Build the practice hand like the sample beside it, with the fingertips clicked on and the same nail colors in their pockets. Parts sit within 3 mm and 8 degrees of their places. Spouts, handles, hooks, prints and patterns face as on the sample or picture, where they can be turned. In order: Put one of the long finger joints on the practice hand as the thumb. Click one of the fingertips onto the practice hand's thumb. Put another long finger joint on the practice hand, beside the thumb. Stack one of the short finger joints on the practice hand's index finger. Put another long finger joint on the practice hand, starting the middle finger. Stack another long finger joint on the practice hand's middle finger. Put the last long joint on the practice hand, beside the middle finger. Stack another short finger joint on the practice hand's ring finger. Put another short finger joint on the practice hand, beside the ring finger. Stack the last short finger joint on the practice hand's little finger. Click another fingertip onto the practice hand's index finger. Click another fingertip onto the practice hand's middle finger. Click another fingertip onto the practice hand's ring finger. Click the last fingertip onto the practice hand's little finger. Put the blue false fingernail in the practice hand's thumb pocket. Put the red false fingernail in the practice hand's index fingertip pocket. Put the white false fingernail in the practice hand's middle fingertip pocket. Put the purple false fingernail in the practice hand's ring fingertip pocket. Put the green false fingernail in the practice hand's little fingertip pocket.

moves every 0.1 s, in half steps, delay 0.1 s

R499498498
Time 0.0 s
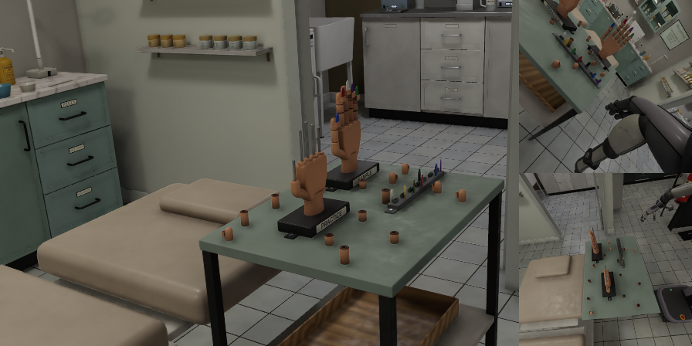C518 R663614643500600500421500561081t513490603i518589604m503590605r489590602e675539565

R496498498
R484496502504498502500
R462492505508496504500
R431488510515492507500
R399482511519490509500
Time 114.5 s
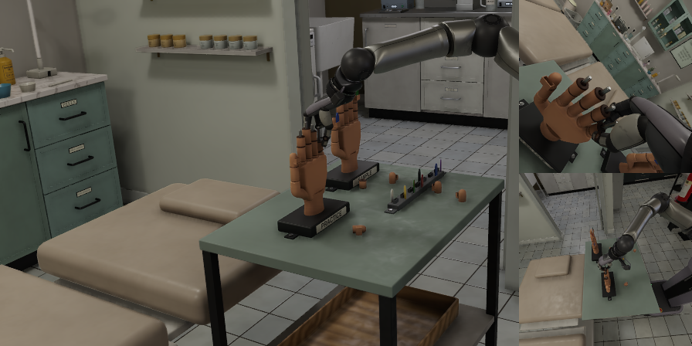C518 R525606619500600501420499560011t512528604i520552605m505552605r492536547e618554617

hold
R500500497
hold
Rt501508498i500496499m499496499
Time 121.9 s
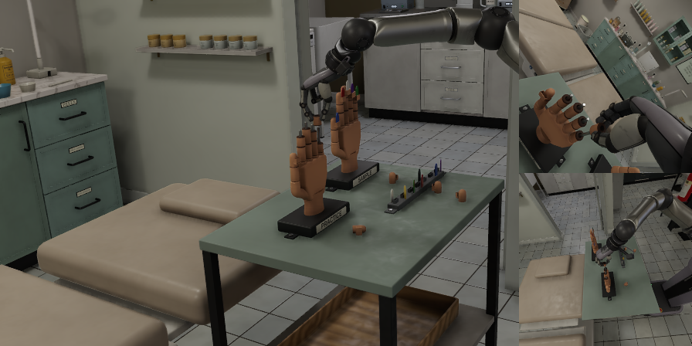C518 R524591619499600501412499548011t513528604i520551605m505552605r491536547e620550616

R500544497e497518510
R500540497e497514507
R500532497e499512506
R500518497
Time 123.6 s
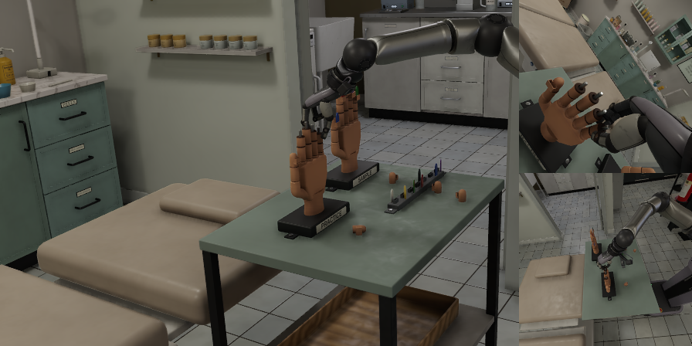C518 R524601619499600501412498548011t513527604i520550605m505552605r491536547e620554618

R500498497t499500500i501500500m500500501
Rt500498500i500502500m500502500
Rt500497500i500503500m500503500
R500488497t500496500i500504500m500504500
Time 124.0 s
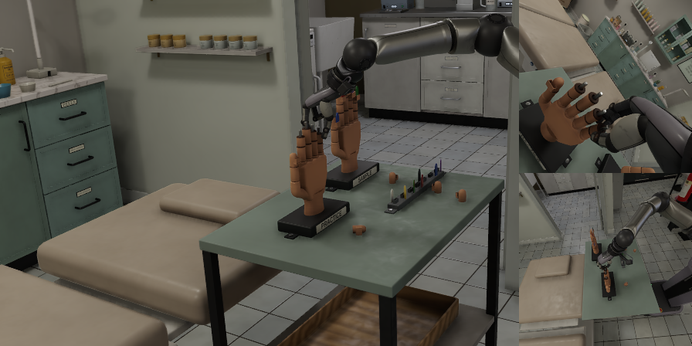C518 R524601619499600501412498548013t513526605i521551605m505553606r491536547e620554618

R500468497500496500500t500492500i500508500m500508500r500499502
R513444498500486500500t500492500i500509500m500508500r501498505
R532424499500470500500t500493500r501498506
R561426503500454500500i500504500r501499505
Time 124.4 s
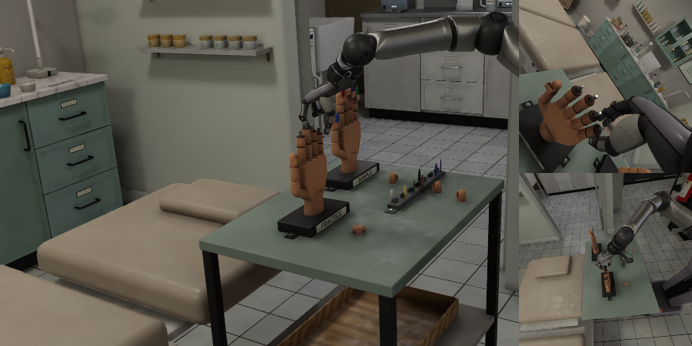C518 R525597619499600501411499546027t512519605i520558605m505560605r491535549e621553618

R592446505500440500500i500502500r500500504e596520537
R616478507500430500500e612544545
R627506509500420500500e618562543
R629530508499412498500r500500501e611570534
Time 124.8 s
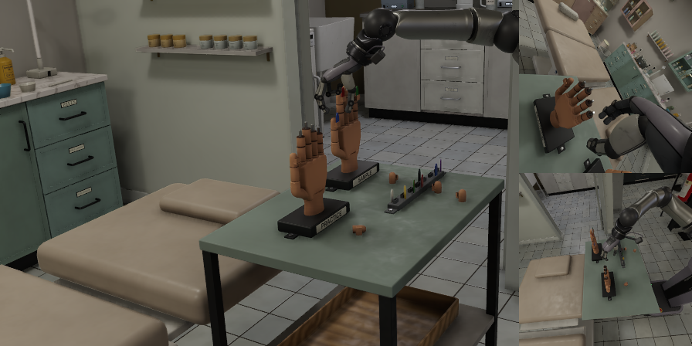C518 R538587620499600501401499516034t512516605i520563605m505563605r492534554e635555624

R626544508499406498500
R622554506499402498500
R618560506499400498500
R615568506499398498500
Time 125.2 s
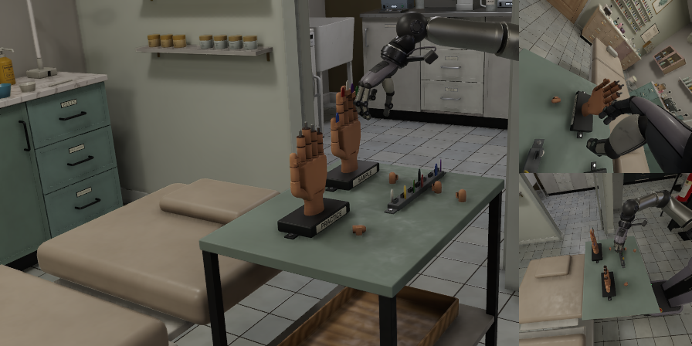C518 R560593622499600501407499464035t512515605i520563605m505563605r492534555e653566628

R612574508499396498500
R609578508499398498500
R606582507500400497500
R602588505500404497500
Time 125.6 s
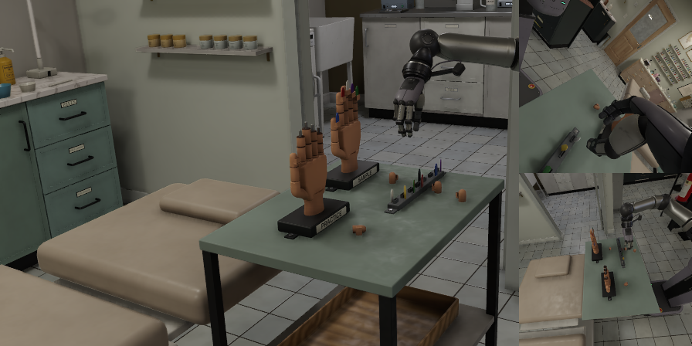C518 R580605624499600500444500417035t512515605i520563605m505563605r492534555e661574628

R598594506500410497500
R592600505500416497500
R582604505500424497500
R567604504499436498500e510530500
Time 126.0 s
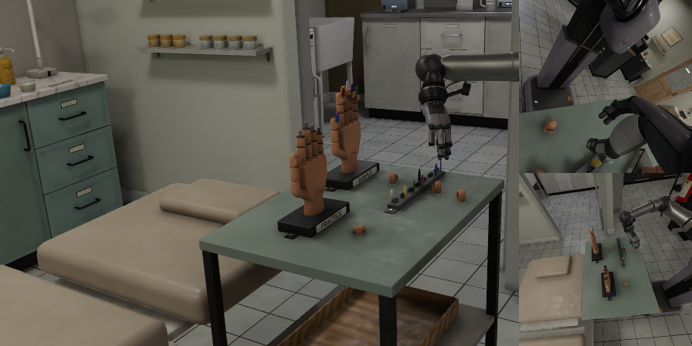C518 R597621625499600501495500400035t512515605i520563605m505563605r492534555e665578628

R547600501499450498500
R527588500499466498500
R512570499502482499500
R503546498
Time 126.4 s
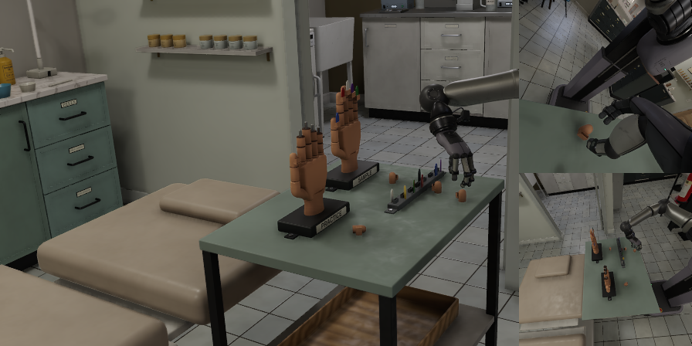C518 R606637626500600500526500403035t512515605i520563605m505563605r492534555e666583628

R500524497
hold
hold
hold
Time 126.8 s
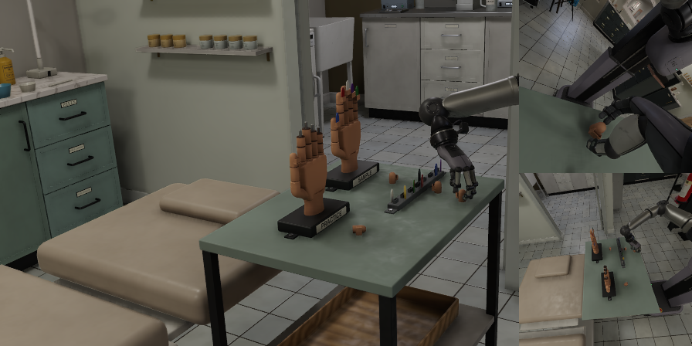C518 R607645626500600500531500405035t512515605i520563605m505563605r492534555e665584628

R500500500t500505500i500497500m500496500
R498502501500498500500i500496500m500495500
Rt500505500i500496500m500495500
R499500498t500505500i500496500m500495500
Rt500504500i500496500m500495500
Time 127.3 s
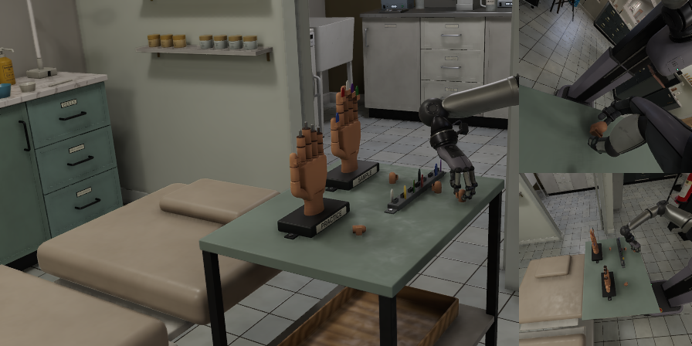C518 R607645626500600500531500405027t512520605i520559605m505559605r492534555e665584628

Rt500504500i500496500m500495500
Rt500504500i500496500m500495500
Rt500499500i500496500m500499500
Ri500496500
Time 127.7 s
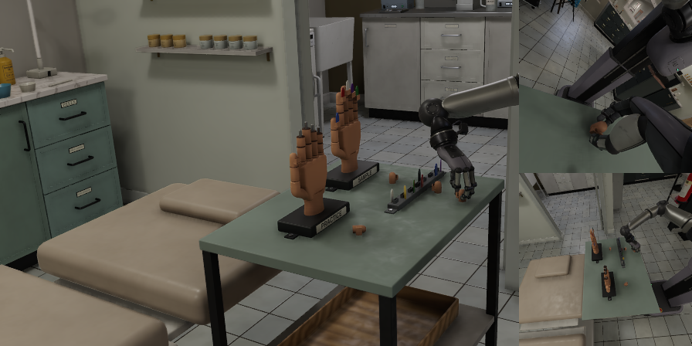C518 R607645626500600500532500405018t513523605i520555605m505554606r492534555e665584628

R499494498
R499478498t501510498i499499499m500495498
R498456497500502500500t501516496i499497499m500493497r500500497
R489428495500516500500t501511497i499499499m500495498
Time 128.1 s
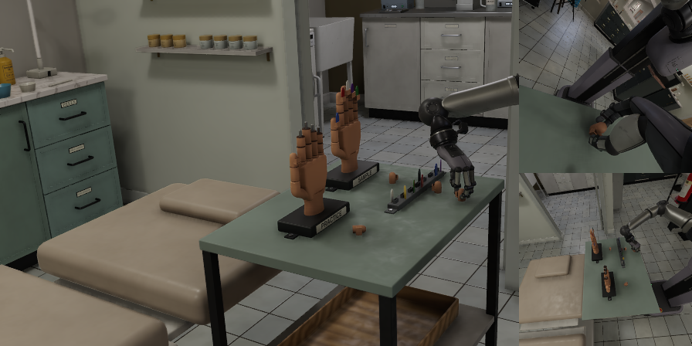C518 R607644626500600500532500405018t513522605i520552605m505553605r492534555e665584628

R477404492500532500500t501510497i499496499m500495498
R456392487500548500500t501511497i499495499m500493498r500500498
R438392483500560500500t501512497i499494498r500500498
R422400480500570500500m499493497r500500498
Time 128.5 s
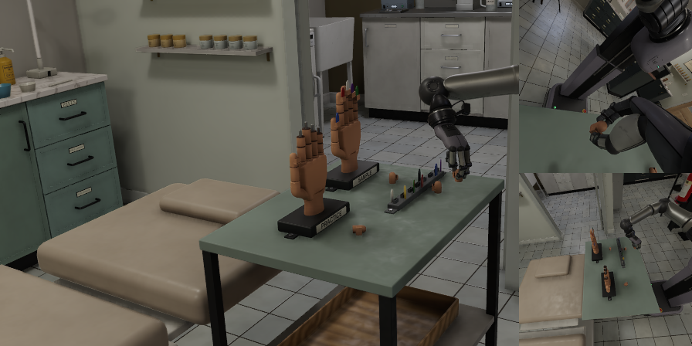C518 R604630625500600500517500401016t513525604i520554605m506553605r492534552e666581628

R412406480500578500500t501513496i499494498m499492497r500500498
R405414477500586500500t501515495i499494498r500500498e482482503
R401418475500590500500t501516495i499493498m500492497r500500498
R399424472500596500500t501517495m500491496r500501498
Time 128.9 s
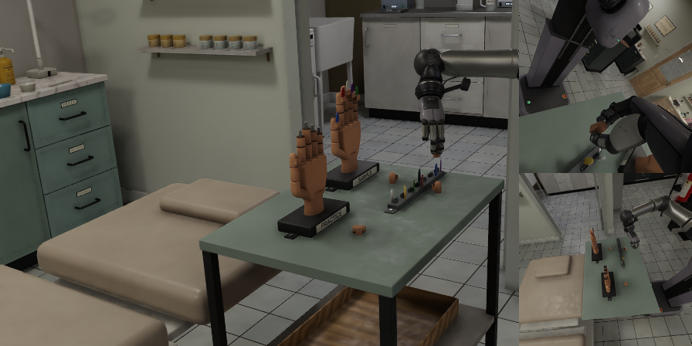C518 R589614622500600501473501404015t513525604i520553605m505552605r492534550e663576628

R394426473500598500500i499492498
R391432472500600500500
R390436471501602502500r500501499
R387440470501602502500e442448495
